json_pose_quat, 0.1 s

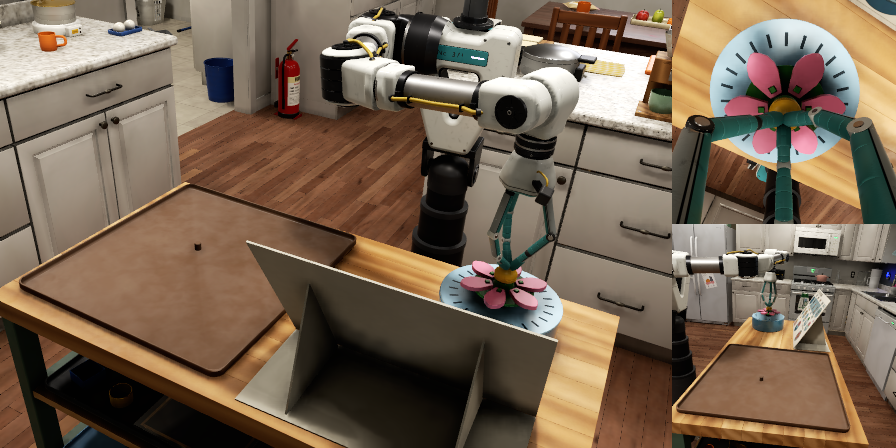R 497 226 150, 0 0 -100, -8 -100 0, 0, tips 0 -7 198, 4 2 198, -6 3 197. Base. Camera 1444 299 728, -80 -33 -50, -41 91 5
{"arm": {"position": [0.497, 0.226, 0.150], "rotation": [0.002, -0.999, 0.039, 0.000], "gripper": 0.000, "thumb": [0.000, -0.007, 0.198], "index": [0.004, 0.002, 0.198], "middle": [-0.006, 0.003, 0.197]}, "base": [0.000, 0.000, 0.000]}

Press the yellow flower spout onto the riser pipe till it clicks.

{"arm": {"position": [0.497, 0.226, 0.143], "gripper": 0.007, "thumb": [0.000, -0.010, 0.200], "index": [0.009, 0.005, 0.200], "middle": [-0.008, 0.005, 0.200]}}
